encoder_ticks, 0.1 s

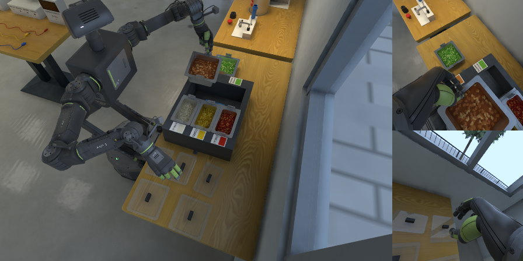R joints 95 70 -77 102 56 -73 60, 561 -405 252, 26 1 -96, 88 -41 24, 30, tips 15 24 124, 24 69 125, 6 69 125, -10 40 66, -22 39 60. L joints 99 54 -64 103 86 -111 138, 485 251 306, 28 -56 -78, -17 -83 53, 0, tips 18 -39 124, 21 -56 122, 3 -53 118, -10 -40 66, -22 -39 60. Torso joints 315. Base. Camera 762 -688 1065, -19 51 -84, 94 34 -1
3129,2849,1166,3213,2688,1218,2725,30,15,24,124,24,69,125,6,69,125,-10,40,66,-22,39,60,3176,2665,1321,3223,3030,788,3613,0,18,-39,124,21,-56,122,3,-53,118,-10,-40,66,-22,-39,60,315,0,0,2048

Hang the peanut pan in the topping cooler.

3130,2849,1167,3213,2688,1218,2725,30,15,24,124,24,69,125,6,69,125,-10,41,66,-21,39,60,3173,2681,1310,3237,3034,815,3611,0,21,-74,106,20,-42,115,5,-43,113,-10,-40,67,-21,-40,59,315,0,0,2048
